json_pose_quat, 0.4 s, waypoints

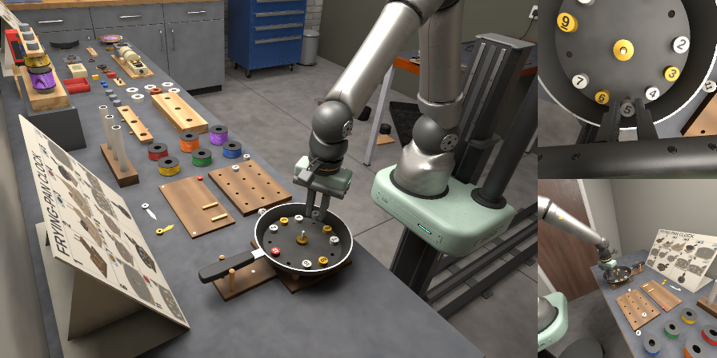R 452 22 71, 0 -1 -100, 50 -87 1, 18. Camera 915 482 600, -48 -67 -57, -84 54 6
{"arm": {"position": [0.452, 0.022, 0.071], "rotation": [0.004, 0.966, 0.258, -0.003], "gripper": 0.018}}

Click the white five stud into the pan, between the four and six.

{"arm": {"position": [0.452, 0.022, 0.062], "rotation": [0.003, 0.966, 0.257, -0.002], "gripper": 0.000}}
